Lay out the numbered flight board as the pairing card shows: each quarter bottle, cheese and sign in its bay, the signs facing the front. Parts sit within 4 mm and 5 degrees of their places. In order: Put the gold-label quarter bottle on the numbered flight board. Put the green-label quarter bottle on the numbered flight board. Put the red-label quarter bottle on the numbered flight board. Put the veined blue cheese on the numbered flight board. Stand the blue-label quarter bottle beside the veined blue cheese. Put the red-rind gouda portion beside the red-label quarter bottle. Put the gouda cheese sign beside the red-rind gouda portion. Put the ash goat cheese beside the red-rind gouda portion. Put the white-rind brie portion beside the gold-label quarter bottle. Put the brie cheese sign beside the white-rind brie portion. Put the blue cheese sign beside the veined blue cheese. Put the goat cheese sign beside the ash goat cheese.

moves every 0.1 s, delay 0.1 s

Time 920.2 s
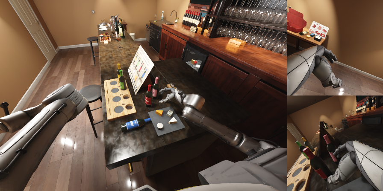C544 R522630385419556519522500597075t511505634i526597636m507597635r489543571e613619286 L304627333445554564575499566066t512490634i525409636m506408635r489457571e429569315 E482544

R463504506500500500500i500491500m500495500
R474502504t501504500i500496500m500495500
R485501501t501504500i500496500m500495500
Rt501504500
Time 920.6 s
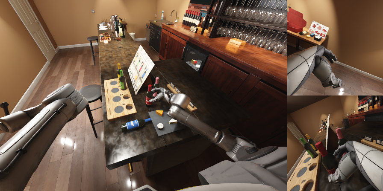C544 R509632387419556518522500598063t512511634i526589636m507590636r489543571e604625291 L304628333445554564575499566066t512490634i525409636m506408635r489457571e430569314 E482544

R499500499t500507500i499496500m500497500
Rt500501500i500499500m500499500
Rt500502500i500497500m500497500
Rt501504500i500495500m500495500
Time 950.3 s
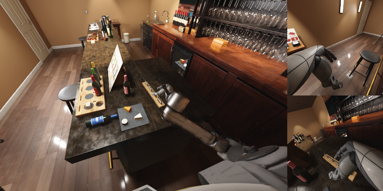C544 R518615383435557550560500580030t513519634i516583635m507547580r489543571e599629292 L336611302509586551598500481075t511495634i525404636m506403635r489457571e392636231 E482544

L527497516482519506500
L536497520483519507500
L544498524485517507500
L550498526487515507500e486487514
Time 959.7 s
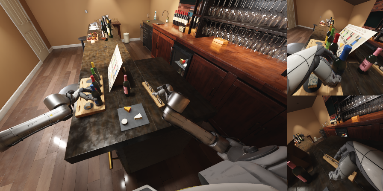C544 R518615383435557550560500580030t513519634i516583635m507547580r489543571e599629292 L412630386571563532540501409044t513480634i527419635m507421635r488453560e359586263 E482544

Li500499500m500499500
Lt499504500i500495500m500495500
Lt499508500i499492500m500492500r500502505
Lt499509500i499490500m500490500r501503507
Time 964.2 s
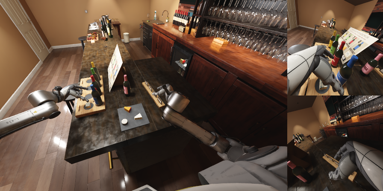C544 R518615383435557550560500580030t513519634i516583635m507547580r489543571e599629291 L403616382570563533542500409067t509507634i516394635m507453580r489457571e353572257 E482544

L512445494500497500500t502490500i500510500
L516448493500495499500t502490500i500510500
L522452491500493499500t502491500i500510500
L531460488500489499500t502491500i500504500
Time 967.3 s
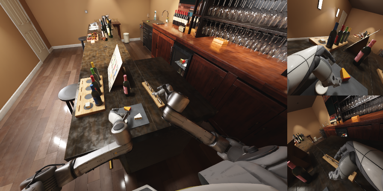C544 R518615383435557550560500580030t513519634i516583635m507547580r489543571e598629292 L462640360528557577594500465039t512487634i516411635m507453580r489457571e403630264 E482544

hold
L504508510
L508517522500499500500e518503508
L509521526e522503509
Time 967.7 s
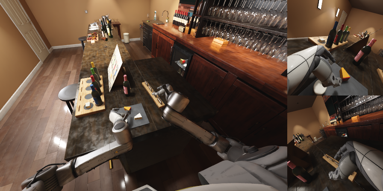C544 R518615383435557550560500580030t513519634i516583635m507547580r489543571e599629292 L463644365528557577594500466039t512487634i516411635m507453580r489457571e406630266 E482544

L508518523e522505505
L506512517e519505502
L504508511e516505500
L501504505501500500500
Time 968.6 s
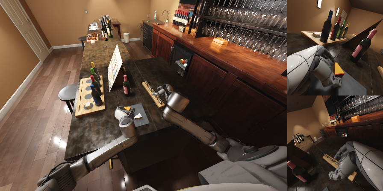C544 R518615383435557550560500580030t513519634i516583635m507547580r489543571e598629292 L466651373528557577594500466034t513484634i516414635m507453580r489457571e414633266 E482544

Li500505500
Li500505500
Lt500499500
Lt501498500
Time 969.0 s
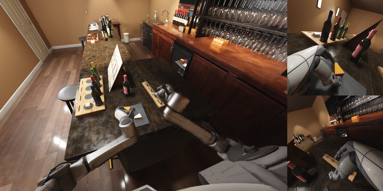C544 R518615383435557550560500580030t513519634i516583635m507547580r489543571e598629292 L466651373528557577594500466030t513482634i516419635m507453580r489457571e414633266 E482544

Lt501497500
Lt500500501
Lt500498500i500504500m500500498r500500499
L500498498m500500497r500500497
L500493498t500497499
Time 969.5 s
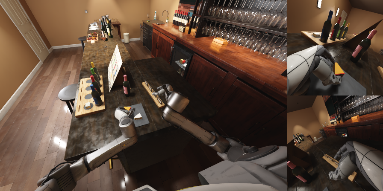C544 R518615383435557550560500580030t513519634i516583635m507547580r489543571e598629292 L466651373528557577594500466029t513482634i516420636m507453579r489456570e414633266 E482544

L500486499t500496499i500504499m500500498r500500498
L499474499t500496500r500500499
L499467499m500500499e498493510
L499476498
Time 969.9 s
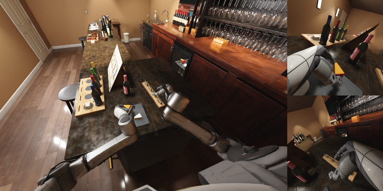C544 R518615383435557550560500580030t513519634i516583635m507547580r489543571e598629292 L466642373528557577594500466029t513482634i516421635m507453577r489456568e414631268 E482544

L499490499m500500499r500499499
hold
hold
hold
L481493490500499500500
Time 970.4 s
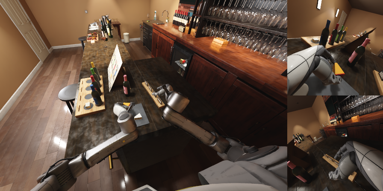C544 R518615383435557550560500580030t513519634i516583635m507547580r489543571e598629292 L466640373528557577594500466029t513482634i516421635m507453576r489455567e414631269 E482544

L462487482e469499484
L451484477500499500500e460497479
L452485477e462496478
L453485478500499500500e464494477
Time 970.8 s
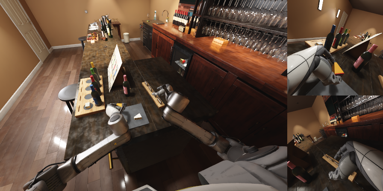C544 R518615383435557549560500580030t513519634i516583635m507547580r489543571e598629292 L452635367527557577594500467029t513482634i516421635m507453576r489455567e400630261 E482544

L454485479500498500500e465492476
L454484479e465490474
L454485478e465489473
L453485478501499500500e465487472
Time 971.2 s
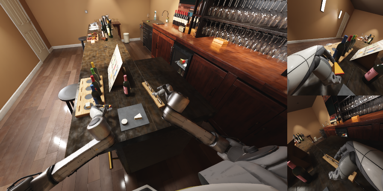C544 R518616383435557549560500580030t513519634i516583635m507547580r489543571e598629292 L433629358526558578595500468029t513482634i516421635m507453576r489455567e385626250 E482544

L452485479500498500500e467485471
L453484479500498500500e468482470
L454485478e469480468
L454485478500498500500e469478467
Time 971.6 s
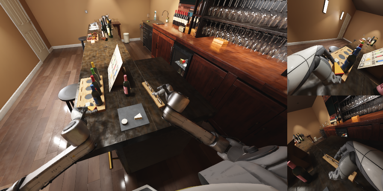C544 R518615383435557549560500580030t513519634i516583635m507547580r489543571e599629292 L411622349524557578595500470029t513482634i516421635m507453576r489455567e372619237 E482544

L454485478e471475466
L454485479e472472465
L456486480500498501500e476473466
L472489487e486483480
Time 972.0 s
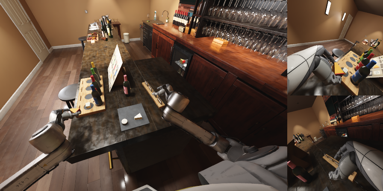C544 R518615383435557549560500580030t513519634i516583635m507547580r489543571e599629292 L395617342523557578596500471029t513482634i516421635m507453576r489455567e360608222 E482544

L490495494e495493493
hold
hold
hold
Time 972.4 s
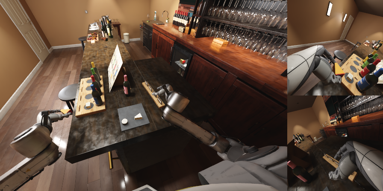C544 R518616383435557550560500580030t513519634i516583635m507547580r489543571e599629292 L389616340522558579596500473029t513482634i516421635m507453576r489455567e359606220 E482544

hold
hold
L501499499
hold
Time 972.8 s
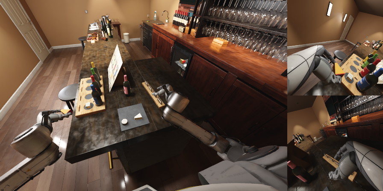C544 R518615383435557550560500580030t513519634i516583635m507547580r489543571e599629292 L390616340522558579596500473029t513482634i516421635m507453576r489455567e359607220 E482544

hold
hold
B500502499
B500507495
B501514488
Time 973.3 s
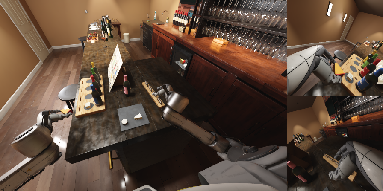C544 R518616383435557550560500580030t513519634i516583635m507547580r489543571e598629291 L390616340522558579596501473029t513482634i516421635m507453576r489455567e358607220 E482544

L499500498 B502522482
B503530476
B504537471
B505544465
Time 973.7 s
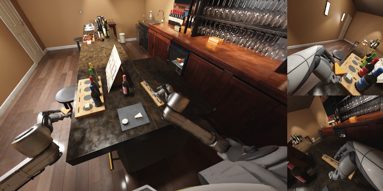C544 R518616383435557549560500580030t513519634i516583635m507547580r489543571e596629290 L389616340522558579596501473029t513482634i516421635m507453576r489455567e356607221 E482544

B505550460
B506556455
B507560451
B508565447
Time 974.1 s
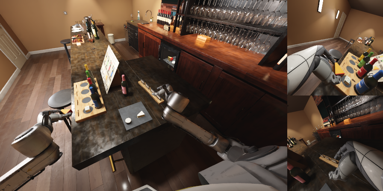C544 R518615383435557550560500580030t513519634i516583635m507547580r489543571e598629292 L390616340522558579596501473029t513482634i516421635m507453576r489455567e358607221 E482544

L499500499500501499500 B508568445
B509571443
B509573442
B509574440
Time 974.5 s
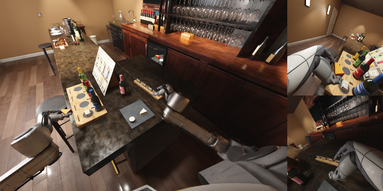C544 R518615383435557550560500580030t513519634i516583635m507547580r489543571e596629290 L390616340523558579596500472029t513482634i516421635m507453576r489455567e355607222 E482544

B509574440
L500499499 B509573441
B509572442
B509570443
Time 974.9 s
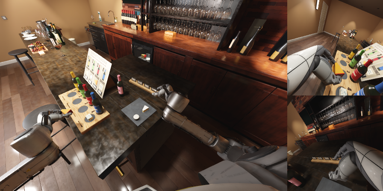C544 R518615383435557550560500580030t513519634i516583635m507547580r489543571e597629290 L390616340523558578596500472029t513482634i516421635m507453576r489455567e355606223 E482544

B508567446
B507563450
B507558454
B506552458
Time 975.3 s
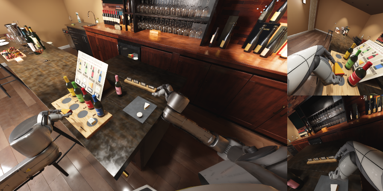C544 R518615383435557550560499580030t513519634i516583635m507547580r489543571e599629293 L390616340523557579596500472029t513482634i516421635m507453576r489455567e359606220 E482544

B505547463
B504540468
B503533473
B502525479
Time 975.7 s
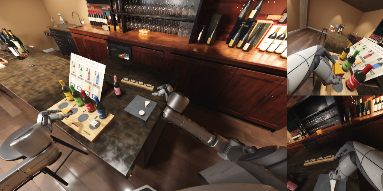C544 R518615383435558550560500580030t513519634i516583635m507547580r489543571e599629291 L390616340523558578596500472029t513482634i516421635m507453576r489455567e358606221 E482544

B501518485
B501511492
hold
hold
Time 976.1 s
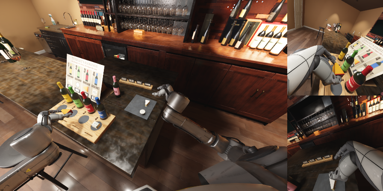C544 R518615383435557550560500580030t513519634i516583635m507547580r489543571e600629292 L390616340523558578596500472029t513482634i516421635m507453576r489455567e359606220 E482544

hold
hold
hold
hold
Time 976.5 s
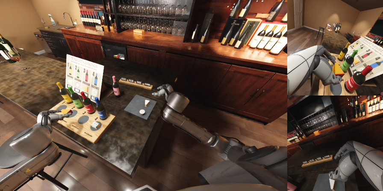C544 R518615383435557550560500580030t513519634i516583635m507547580r489543571e598629292 L390616340523558578596500472029t513482634i516421635m507453576r489455567e358606220 E482544

R503507520500498501500t501503500i500497500
R507516541500495501500t501507500i500493500
R509520552501493502500t502510500i500490500e506487517
R510520552501493502500t502511500i500489500e505486519
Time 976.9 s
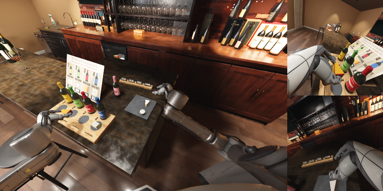C544 R519620394432557546557500582024t514523634i516579635m507547580r489543571e600626296 L390616340523558579596500472029t513482634i516421635m507453576r489455567e359606220 E482544

R510520551501494502500t500501500i500498500e500487521
R509519551501494501500t500501499i500497499m500500499r500500498e496487524
R508519551501494501500t500499500i500498500m500501500r500501500e493486527
R508519551500494502500t501503500i500496500e490484530
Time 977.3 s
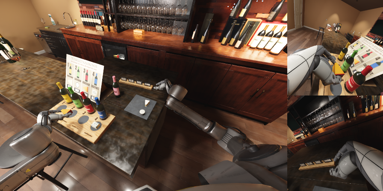C544 R522629417426555539547501588014t515529634i517571635m507547579r489543570e600620305 L390616340523558578596500472029t513482634i516421635m507453576r489455567e359606220 E482544

R509520551500494502500i500496501m500500501r500500501e487482532
R509518548501495501500t501503500i500497500e486481532
R507510531501497501500t500500501e489487523
Rt500502500i500496499m500500498r500500498
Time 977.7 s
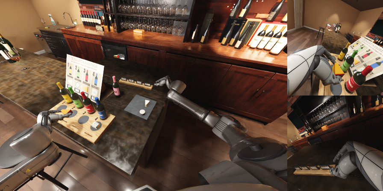C544 R525637434422553534541502591010t515531634i517568636m507547580r489544571e596613316 L390616339523558578596500472029t513482634i516421635m507453576r489455567e359606219 E482544

R501499500t500500501i499500500m499500500r499500500
Rt500502500i500499500r500500501
Ri500502500m500500501r500500501
Ri500501500
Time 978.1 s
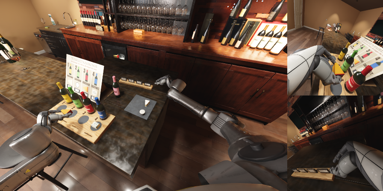C544 R525636436422553534541502591008t516533634i517567635m506547580r489543571e595613317 L390616339523558579596500472029t513482634i516421635m507453576r489455567e359606220 E482544

R498501500
R488508504500500499500
R476515508500501499500t500502500i500499500
R471517510t500503499i500498499
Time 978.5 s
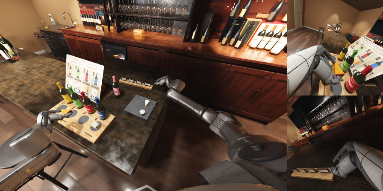C544 R522639437422553533541502591008t516533634i517567635m507547580r489544571e589615318 L390616339523558578596500472029t513482634i516421635m507453576r489455567e358606220 E482544

R474516509t501507498i501494498m500500498r500500498
R481511506t500502500i500498500m499500500r500499500
R487508503t500502500i500499500m500500499r500500499
R494503501t500504499i500496499m500500498r500501498
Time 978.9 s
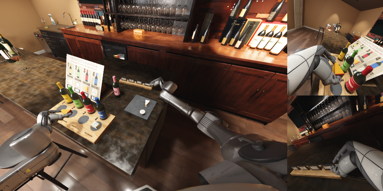C544 R513645440423553534541502591002t516538634i517564635m506547579r489543571e580618320 L390616339523558578596500472029t513482634i516421635m507453576r489455567e359606219 E482544

Rt500499501i500501501m500500501r500500501
Rt499500500i500501500m500500501r500500501
Rt500504499i500497499m500500499r500500499
Rt500501500i500499500m500500501r500500501
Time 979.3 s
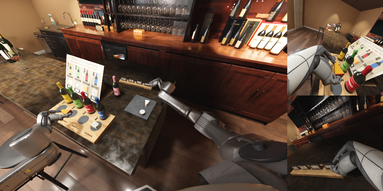C544 R511646441423553534541502591000t517539634i517562634m507547579r489544570e578619321 L390616339523558578596500472029t513482634i516421635m507453576r489455567e359606219 E482544

Rt500502501i500499501m500500501r500500501
hold
Rt500503501i500497501
Rt501505500i500496500
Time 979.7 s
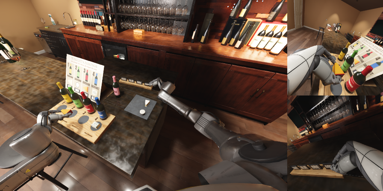C544 R511646441423553534541502591000t517541635i517561636m507547580r489544571e578619320 L390616339523558578596500472029t513482634i516421635m507453576r489455567e359606219 E482544

Rt501505500i501495500
Rt500503499i500497499
Rt500506497i501493497m500500499r500500499
Rt501511496i502489496m500500496r500500497
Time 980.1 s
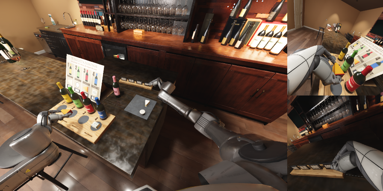C544 R511646441423553534541502591000t517543635i517559636m507547580r489544571e578619320 L390616339523558578596500472029t513482634i516421635m507453576r489455567e359606219 E482544

R500498499t501512496i502488496
R500493499t501512496i502489496m500500497r500500497
R500487499t501511496m500500497r500500497
R501481499t501511496m500500497r500500497
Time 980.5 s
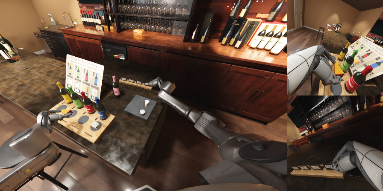C544 R511644441423553534542502591000t517544634i518559636m507547575r489544567e579618321 L390616339523558578596500472029t513482634i516421635m507453576r489455567e359606219 E482544

R501479498t501511496m500500497r500500497
R501485499t501511496m500500497r500501497
hold
Rt501511496m500500497r500501497
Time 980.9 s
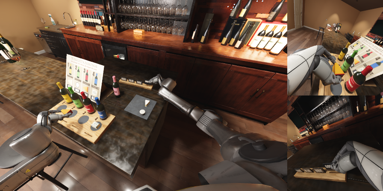C544 R511638441423553534542502591000t517543634i518559635m507547571r489545563e581616322 L390616339523558578596500472029t513482634i516421635m507453576r489455567e359606219 E482544

hold
Rt501511496m500501497r500501498 L501502500
L504514506500503500500
L508529513501507500500
L509537517501508500500e509513503
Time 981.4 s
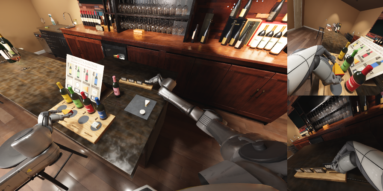C544 R511638441423553534541502591000t517543634i518559635m507548568r489546561e581616322 L391620341525558578595500470029t513482634i516421635m507453576r489455567e361609220 E482544

L510539518501509500500e509512505
L510538518501509501500e510513507
L509536516501508501500e511514507
Re501496503 L506523509501505500500
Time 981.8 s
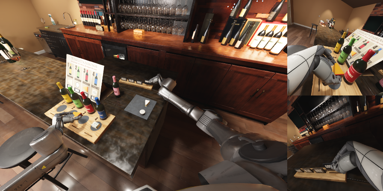C544 R511638441423553534541502591000t517543634i518559635m507548568r489546561e581616322 L395636349534557575591501458029t513482634i516421635m507453576r489455567e365614221 E482544

hold
R501498498
hold
L500499499
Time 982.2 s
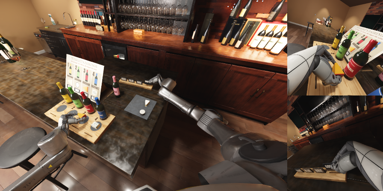C544 R511638441423553534541502591000t517543634i518559635m507548568r489546561e582615322 L396640351536556574590501455029t513482634i516421635m507453576r489455567e366615221 E482544

hold
L500500500
L500499500
hold
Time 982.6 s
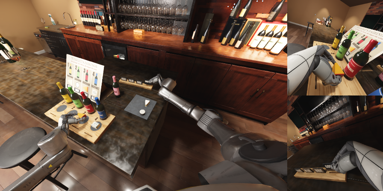C544 R511638441423553534541502591000t517543634i518559635m507548568r489546561e582615322 L396640351536556574590501455029t513482634i516421635m507453576r489455567e366615222 E482544

hold
L500499499
hold
L500503499500499500500
L500510498500497500500
L500514498500497500500
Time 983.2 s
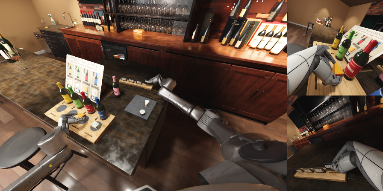C544 R511638441423553534541502591000t517543634i518559635m507548568r489546561e582615322 L396641351536557574590501456029t513482634i516421635m507453576r489455567e367617221 E482544

L500514498500498500500
L500510499
L501505499
L501502499t500497500i500503500
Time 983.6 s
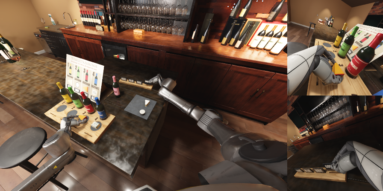C544 R511638441423553534541502591000t517543634i518559635m507548568r489546561e582615322 L396646351534557575591501458029t513482634i516421635m507453576r489455567e370620221 E482544

Lt500499500i500498500m500500502r500501502
L500499499t499502500i500494500m500500504r500501504
Lt499503500i500493500
hold
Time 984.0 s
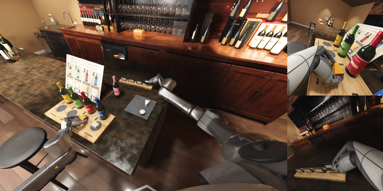C544 R511638441423553534541502591000t517543634i518559635m507548568r489546561e582615322 L396647351534557575591501459032t513483634i516417635m507453579r489457570e370620221 E482544

hold
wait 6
L501499498
hold
hold
